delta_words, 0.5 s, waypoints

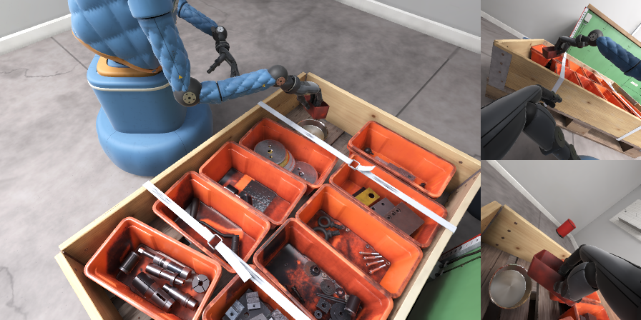R 272 717 800, 30 95 -9, 90 -25 35, 0, tips 17 40 123, 24 55 124, 6 52 124, -13 51 121. L -84 753 1037, -42 44 -79, -90 -13 41, 96, tips 17 13 122, 29 -106 123, 6 -107 125, -18 -107 121. Camera 965, 0 80 60, 100 0 0

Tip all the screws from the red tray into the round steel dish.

R left 9 down 10 near 3 tipnear 9 cw 19 tipleft 2t500523490i499483492m500489493r500497499 L right 0
